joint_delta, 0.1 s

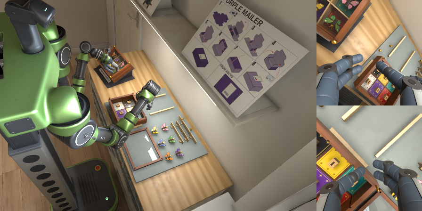R joints -32 27 87 35 -111 77, 531 123 910, 25 8 -97, 79 -59 16, 14, tips 0 -16 146, 12 15 147, -12 15 146. L joints 53 -2 138 67 -104 112, 412 402 1033, 50 0 -87, 61 -71 35, 24, tips 0 21 146, 12 -20 147, -12 -20 147. Torso joints 613. Base. Camera 108 -701 1982, 36 56 -75, 90 -42 11

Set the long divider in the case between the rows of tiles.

R519450569424497257499t500500500i500499500m500500500 L500500499500500500499t500500499i500499500m500500500 B500500500
